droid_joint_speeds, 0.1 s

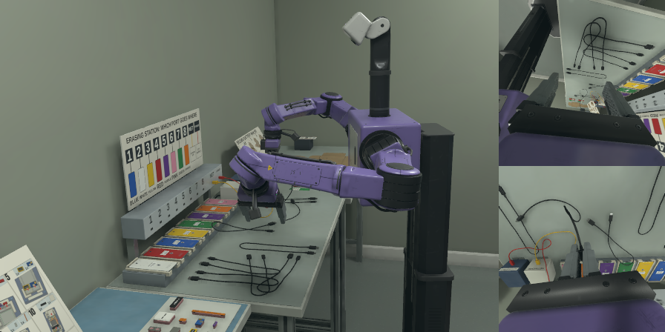R joints 128 73 60 128 -47 -106 89, 402 -275 213, 4 -1 -100, 6 100 -1, 11. L joints 153 89 34 110 -17 -109 -45, 398 329 241, -12 -56 -82, 98 -21 0, 84. Torso joints 835. Base. Camera 316 1574 691, 9 -97 -24, -100 -8 -5

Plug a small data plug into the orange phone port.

[-0.78, -0.40, 0.04, -0.56, -0.52, 0.61, -0.06, 1.00, 0.00, 0.00, 0.00, 0.00, 0.00, 0.00, 0.00, 0.11, -0.001, 0.000, 0.000, 0.00]
